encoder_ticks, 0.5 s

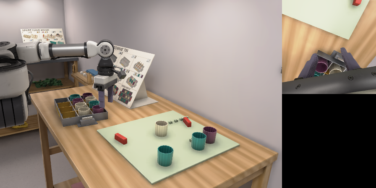R joints -88 100 82 114 78 93 28, 623 219 104, 0 0 -100, -82 -57 0, 59. Torso joints 578. Base. Camera 218 -647 467, 53 79 -32, 84 -55 3
1050,3180,2986,3346,2940,3108,2363,59,578,0,0,2048

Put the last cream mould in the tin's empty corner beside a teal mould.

1256,3198,3012,3281,2934,3092,2255,62,578,0,0,2048
